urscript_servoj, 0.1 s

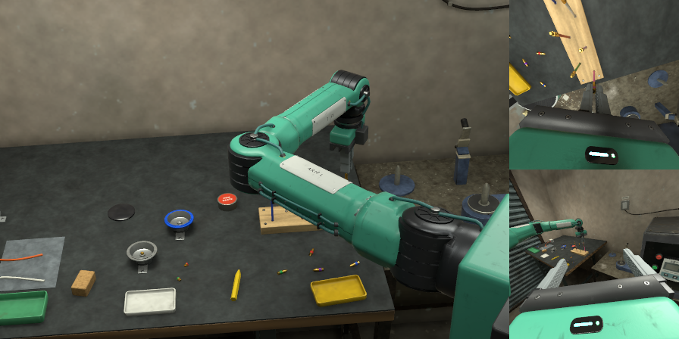R joints 29 22 -1 134 -92 73 -16, 467 -104 393, 29 96 -7, 96 -28 4, 110. L joints 76 79 -79 83 -93 87 102, 536 636 144, 0 0 -100, 99 14 0, 7. Torso joints 653. Camera -932 -113 1280, 68 47 -57, 54 -84 -4
servoj([0.5068, 0.3893, -0.0182, 2.3374, -1.6063, 1.2753, -0.2814]) # right
rq_move(0) # right
servoj([1.3222, 1.3816, -1.3708, 1.4531, -1.6152, 1.5170, 1.7789]) # left
rq_move(239) # left
set_torso([0.653])

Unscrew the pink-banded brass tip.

servoj([1.3032, 1.3801, -1.3487, 1.4492, -1.6144, 1.5210, 2.3077]) # left
rq_move(255) # left
